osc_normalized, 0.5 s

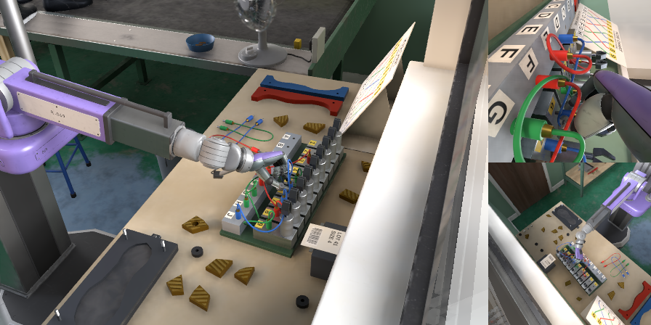R 841 111 71, 74 -9 -66, 21 97 11, 0, tips 14 36 122, 16 60 122, 7 33 71, -8 29 65, -17 31 57. Base. Camera 1186 -884 962, -34 72 -61, 92 40 -4

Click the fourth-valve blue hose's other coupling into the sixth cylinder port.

[0.005, 0.003, -0.002, 0.000, 0.000, 0.000, 1.00, 0.002, 0.008, -0.004, 0.003, -0.009, -0.003, 0.000, 0.000, -0.008, 0.001, -0.003, -0.007, 0.000, 0.000, 0.000, 0.000, 0.000, 0.000]
